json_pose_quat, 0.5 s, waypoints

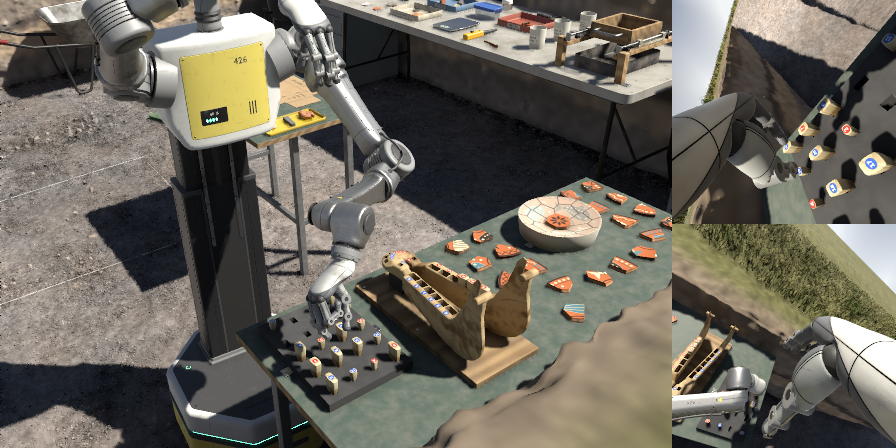R 529 55 604, 0 0 -100, 100 0 0, 104, tips 9 -10 133, 25 112 135, 7 113 135, -11 113 131. L 698 -22 98, 41 5 -91, -11 99 0, 16, tips 15 -28 134, 16 -73 136, 7 -47 80, -11 -44 71. Base. Camera 1727 -537 1055, -76 39 -52, 48 88 -5
{"right": {"position": [0.529, 0.055, 0.604], "rotation": [0.000, 0.707, 0.707, -0.002], "gripper": 0.104, "thumb": [0.009, -0.010, 0.133], "index": [0.025, 0.112, 0.135], "middle": [0.007, 0.113, 0.135], "ring": [-0.011, 0.113, 0.131]}, "left": {"position": [0.698, -0.022, 0.098], "rotation": [0.212, -0.055, 0.976, 0.013], "gripper": 0.016, "thumb": [0.015, -0.028, 0.134], "index": [0.016, -0.073, 0.136], "middle": [0.007, -0.047, 0.080], "ring": [-0.011, -0.044, 0.071]}, "base": [0.000, 0.000, 0.000]}

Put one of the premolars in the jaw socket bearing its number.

{"right": {"position": [0.529, 0.054, 0.604]}, "left": {"position": [0.699, -0.080, 0.043], "rotation": [0.217, -0.047, 0.975, 0.011], "index": [0.017, -0.072, 0.136], "middle": [0.007, -0.048, 0.080]}}
